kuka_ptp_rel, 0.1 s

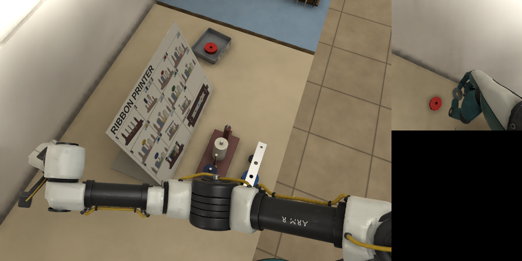R joints 45 41 45 6 -65 37, 505 -691 162, 0 0 -100, 48 -88 0, 14, tips 17 28 106, 17 69 107, 6 45 64, -10 42 57, -22 41 52. Torso joints 418. Base. Camera 355 -265 977, -26 -41 -88, -89 46 5

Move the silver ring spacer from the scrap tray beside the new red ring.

PTP_REL {A1 -0.17, A2 0.04, A3 0.26, A4 0.13, A5 0.02, A6 0.15}
GRIP(0.0)
SET_torso({t1 -8.5})
